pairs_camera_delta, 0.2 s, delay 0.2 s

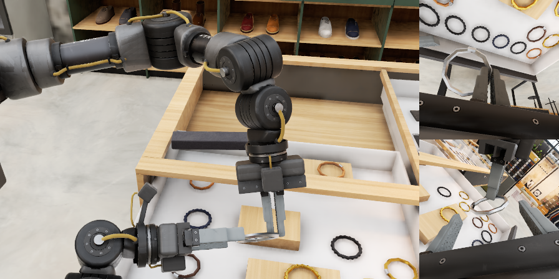R 31 166 705, 97 -1 24, 22 -34 -91, 94. L 113 153 719, 12 99 12, 99 -11 -5, 6. Camera 788, -1 -83 -56

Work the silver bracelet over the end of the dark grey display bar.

R: position x=+47 y=+2 z=+12 | L: position x=+0 y=+0 z=+0 grip=-6
